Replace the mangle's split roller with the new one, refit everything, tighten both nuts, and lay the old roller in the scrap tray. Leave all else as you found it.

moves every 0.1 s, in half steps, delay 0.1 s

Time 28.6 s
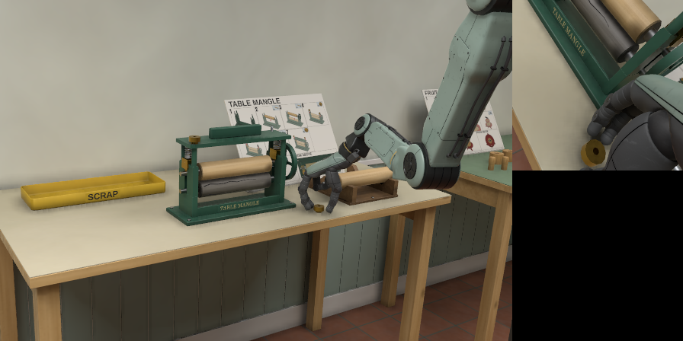C516 R551634644501600500411501547043t520525648i531587649m508588650r487549574e596578550

R499472499t500505500i500500501m500499500
R500446500t500509499i500498500m500498499r500500499
R500422500t499500500i500499500m500499500r500500501
R499406499
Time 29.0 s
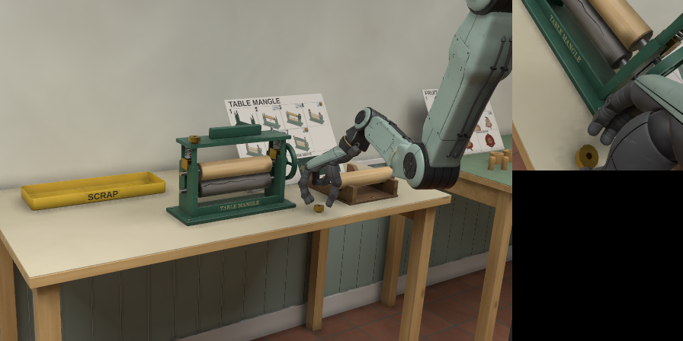C516 R551628644501600501411501547039t520529648i531587650m508586650r487548579e596578550

R488400492
R473402482
R452416469497502500500
R437430459497504500500
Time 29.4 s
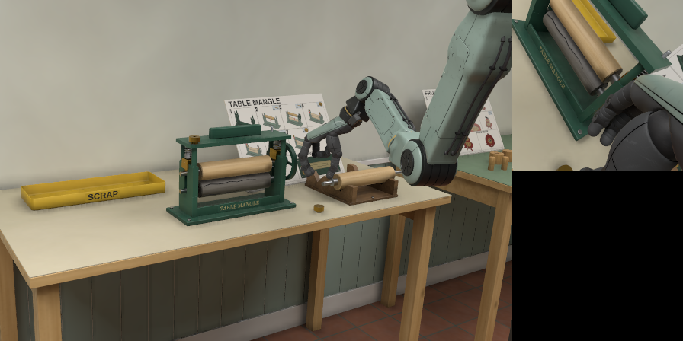C516 R548607642501600501412501547040t519527648i530586650m508586650r487548580e594577552

R425444451499504501500
R419454448500504500500
R417462449500506500500
R414464451499506501500
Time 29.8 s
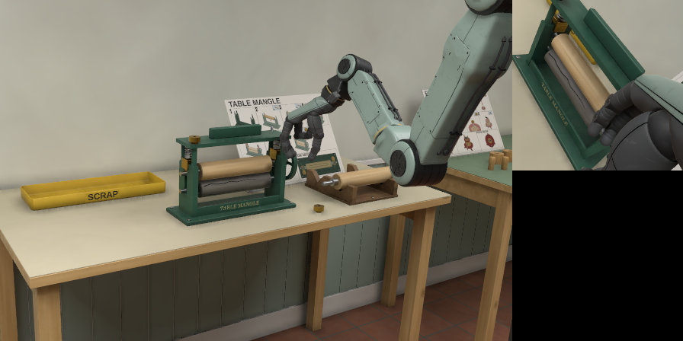C516 R532594632501600501413501550040t519527648i530586650m508586650r487548580e588577550

R411466454499504501500
R408466460499504501500
R406466469499506501500
R405464476
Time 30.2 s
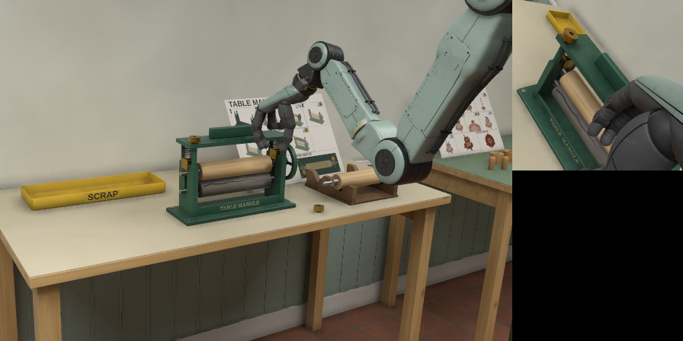C516 R512586622501600500416501553040t519527648i530586650m508586650r487548580e579575549

R405464481501504501500
R402466487501506501500
R401466491501506501500
R402466493501506501500
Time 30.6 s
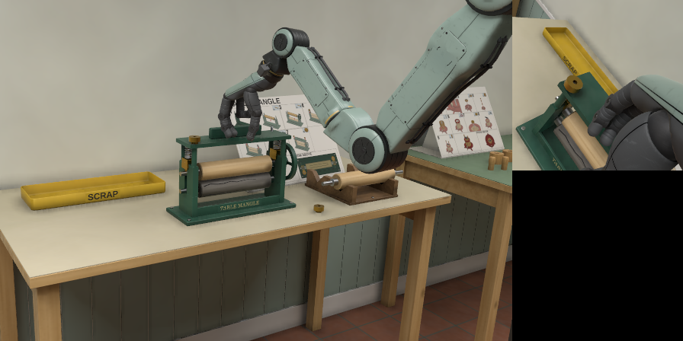C516 R490578617501600500418501557040t519527648i530586650m508586650r487548580e565569551

R402468496
R407474497500504503500
R436500497
R470528499501502501500
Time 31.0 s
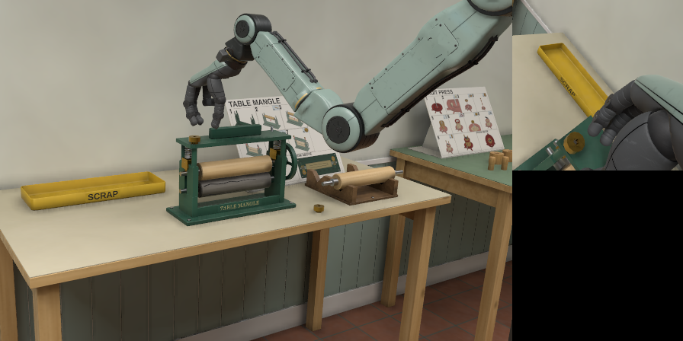C516 R469571616501600500420501560040t519527648i530586650m508586650r487548580e551559554

R492526500
hold
hold
R500500500
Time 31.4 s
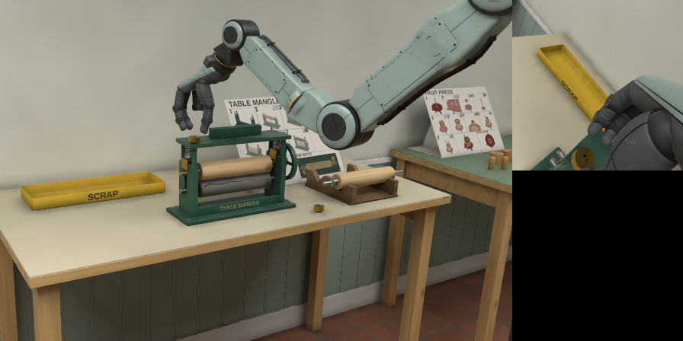C516 R464575616500600500421500561040t519527648i530586650m508586650r487548580e549558553

R500502500
R501514499
R503526500
R503532500
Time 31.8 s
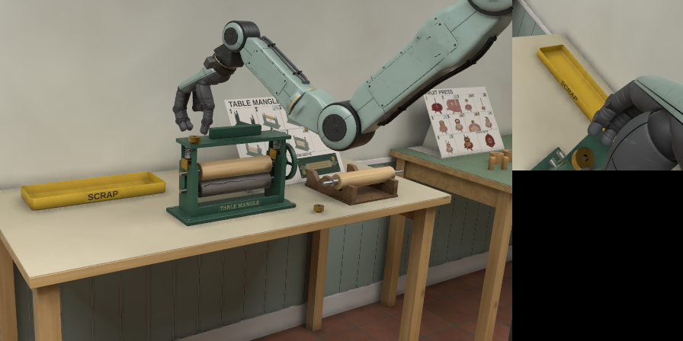C516 R464576616500600500421500561040t519527648i530586650m508586650r487548580e550559553

R499530504
R491518533
R480504559
R465498552
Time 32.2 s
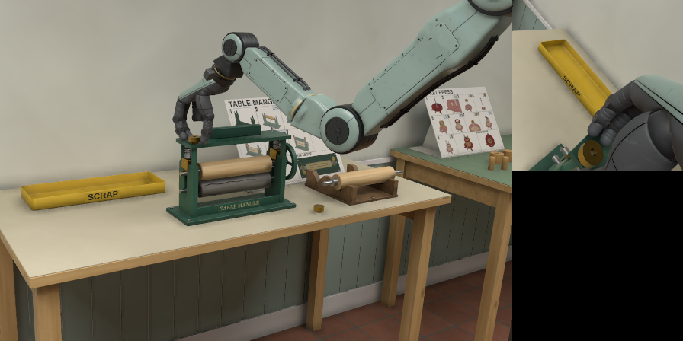C516 R464582619500600500421500561040t519526649i530586650m508586650r487548580e551559553

R450498527
R449498490t503505500
R462500459t503504500
R493500444t505502500
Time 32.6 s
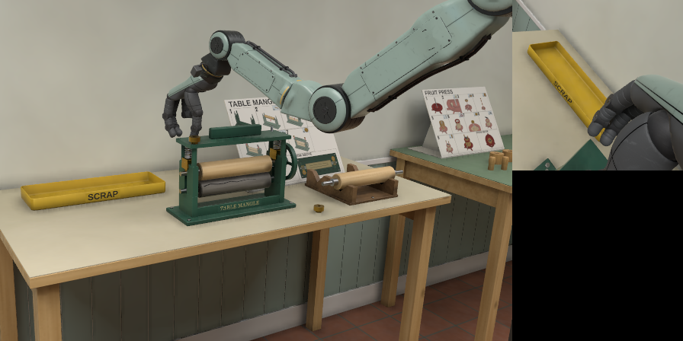C516 R455582626501600500421501561040t516527648i530586650m508586650r487548580e544551558

R525502447t505498501
R547502473t503493501
R557504504t500491501
R539504537t496491501
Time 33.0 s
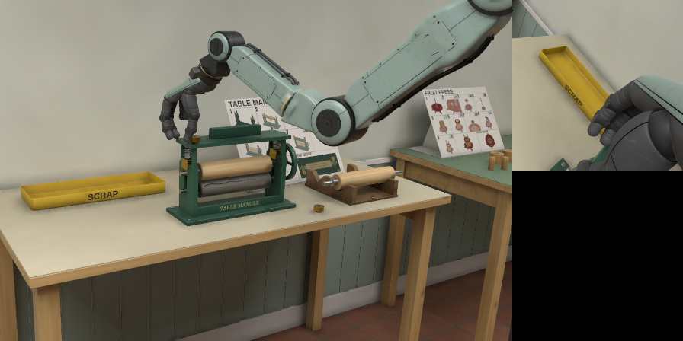C516 R457582616500600501421499561034t525533648i530586650m508586650r487548580e547557552

R513502556t493494501
R477500550t492502500
R451502528t494508499
R447500492t498511499
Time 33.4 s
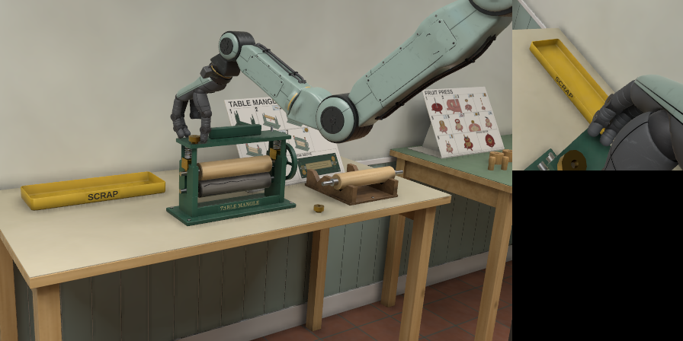C516 R461582625500600500421500561050t519516650i530586650m508586650r487548580e548554557

R461498460501500501500t502510499
R493498444t505506500
R524502443t507500500
R546504469t505493502
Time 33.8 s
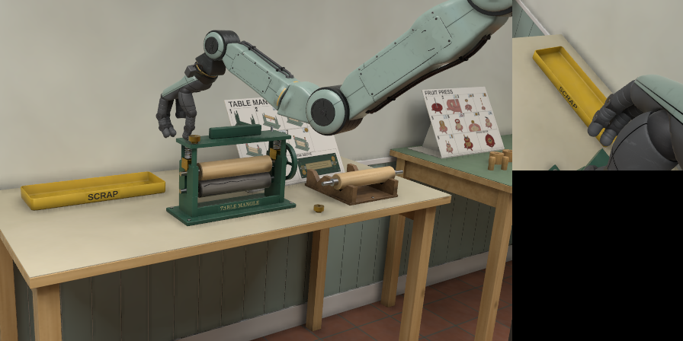C516 R453582620500600500420500561031t516536647i530586650m508586650r487548580e544553555

R558506505t502488502
R542504537t497488502
R516504556t492489501
R482502557
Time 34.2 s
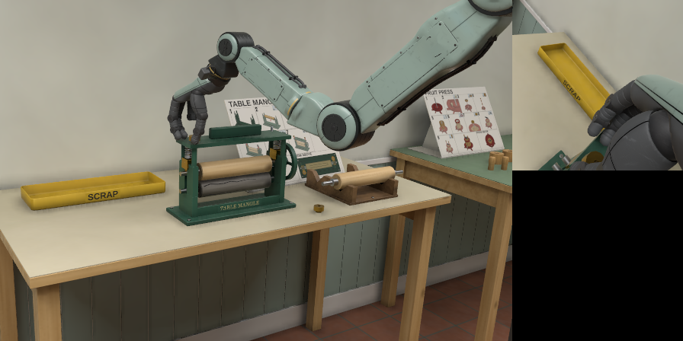C516 R462582618500600500421500561043t529524649i530586650m508586650r487548580e550558553

R454502534t491508499
R446500493t496511499
R458498457t500511499
R491498442t505508500
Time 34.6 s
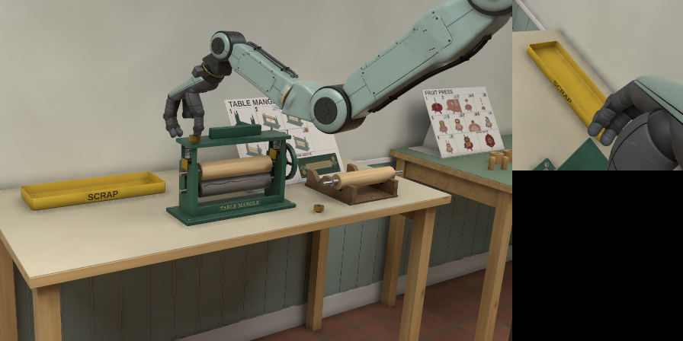C516 R455582626500600500421501561045t513522648i530586650m508586650r487548580e545551558

R524502443t507501501
R547504468t506492502
R558506503t502486503
R543506538t497485502
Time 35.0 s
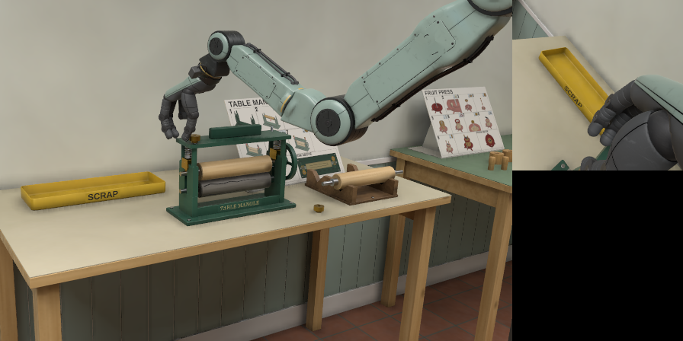C516 R457581616500600501420499560029t523538647i530586650m508586650r487548580e547557552

R518506559t492488502
R484502557t491497500
R454500534t492507499
R445500492t496510499
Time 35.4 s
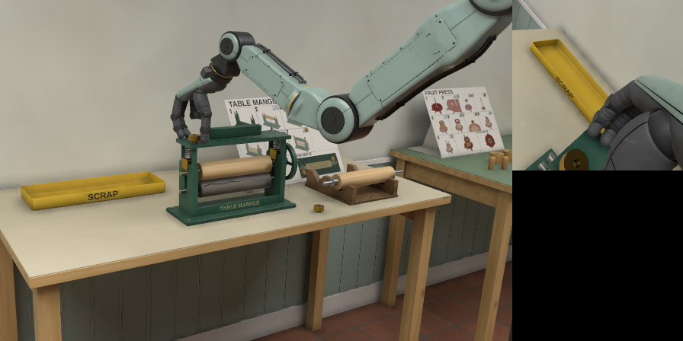C516 R461582625500600500421500561051t520515650i530586650m508586650r487548580e548555557

R458498457t500510499
R491498442t505507500
R524502443t507501501
R547506468t507492502
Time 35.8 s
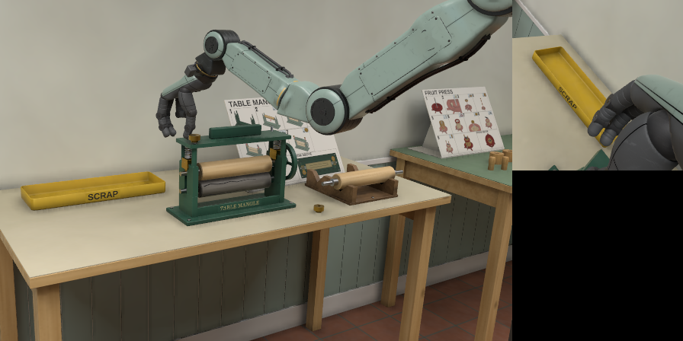C516 R453581621500600500420500561031t513536647i530586650m508586650r487548580e544552556

R559508501t503486503
R545506537t497485502
R517504558t492487501
R483502556t492497500
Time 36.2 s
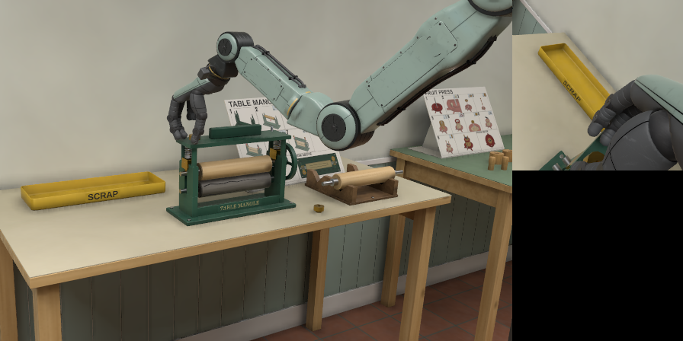C516 R461582618500600500420500561043t529524649i530586650m508586650r487548580e549558553

R454502534t492507499
R446500493t496510499
R458498457t500511499
R491500442t505506500
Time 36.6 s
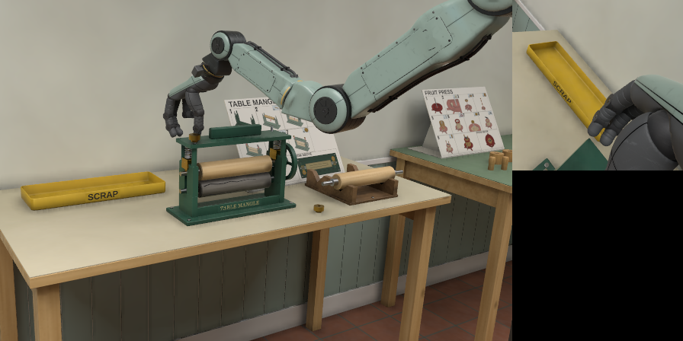C516 R455582626500600500421501561045t513522648i530586650m508586650r487548580e545551559

R527504443t507500501
R549506469t505492502
R558506503t501491502
R540502513t497493501
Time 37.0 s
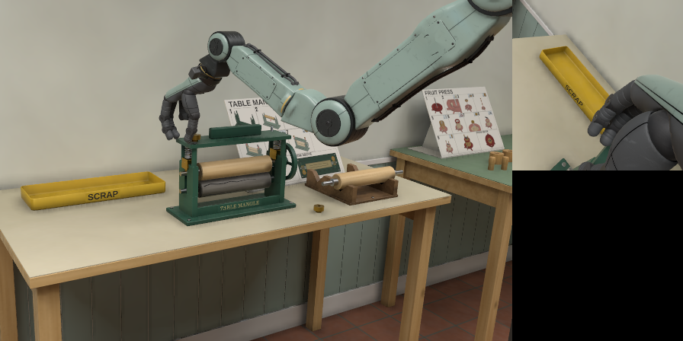C516 R457582616500600501420500561035t523532648i530586650m508586650r487548580e547557552

Rt495498500
R501502501
Rt497501500
hold
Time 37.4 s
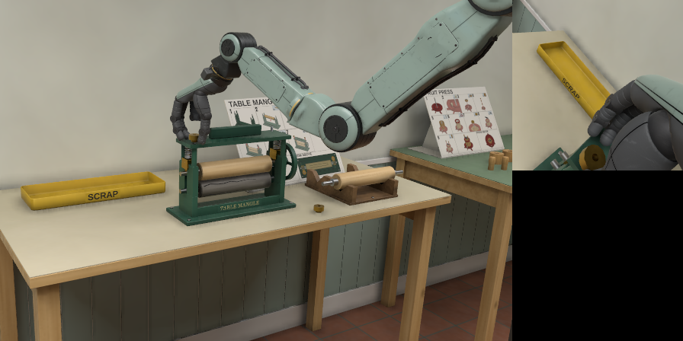C516 R462582618500600500421500561043t520524649i530586650m508586650r487548580e550559553

Rt499502500
R506498497t501502499i500497500m500497500
R512494490i500496500m500495500
R514492488t501501500i500496500
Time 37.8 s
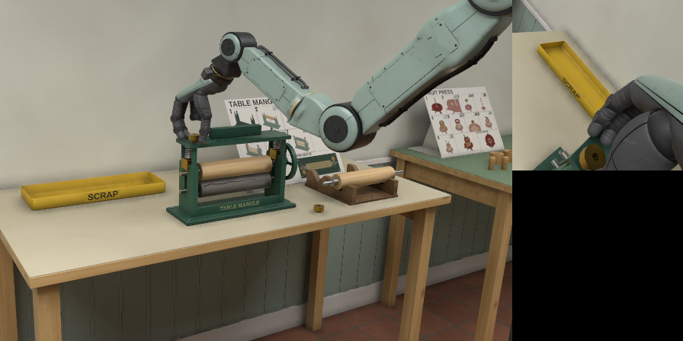C516 R463582617500600500421500561041t518525649i530586650m508585650r487548580e551560552

Ri500496500m500495500
Rt500499500i500496500m500495500
Ri500496500
Ri500496500m500495500
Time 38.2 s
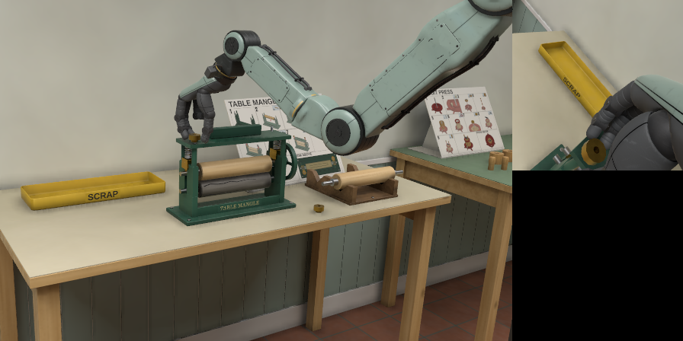C516 R465581616500600500421500561035t519526649i530580650m508579650r487548580e552561552

Ri500496500m501495500
Ri500496500m501495500
Rt501504500i500499500m500499499r500500499
Rt501510499i499497499m499497498r500501497
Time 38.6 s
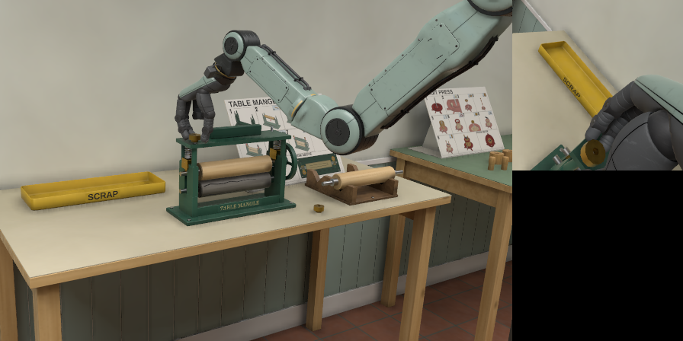C516 R465581616500600500421500561032t519525648i531577650m509575651r487548580e551561552

Rt502517497i499494498m499494497r500500496
Rt502517496i499492497m500492496r500500496
Rr500500497
Rt501514497i499490498m500490497r500500497
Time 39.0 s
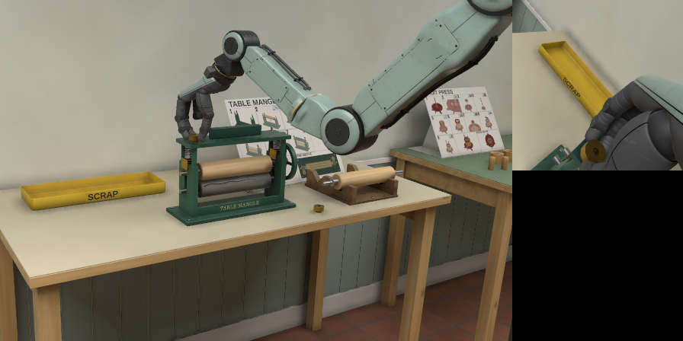C516 R464581616500600500421500561021t520535647i530576650m508574649r487548576e551561552

Ri499490498r500500497
Rr500500497
Rr500501497
Ri498490497r500501497
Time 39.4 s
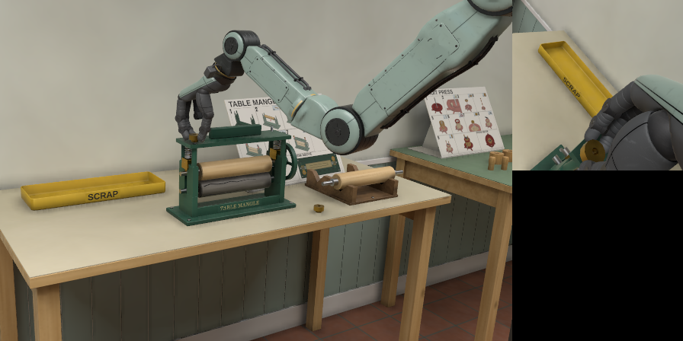C516 R465581616500600500421500561020t520535648i531575650m508573650r487549573e551561552

hold
Rr500501497
hold
hold
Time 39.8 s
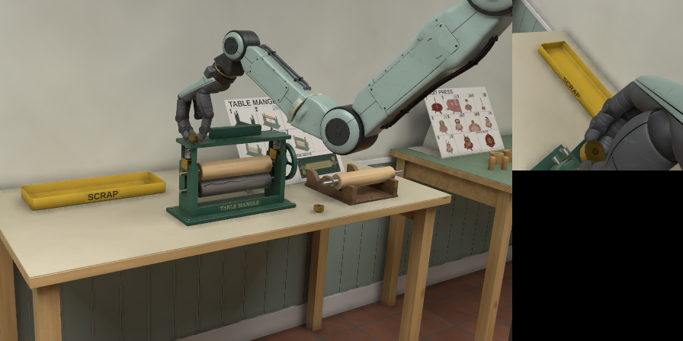C516 R464581616500600500421500561020t520535648i531575650m508573650r487550569e551561552

R503490497r500502499
R501478496
R495468490500498500500
R490470479
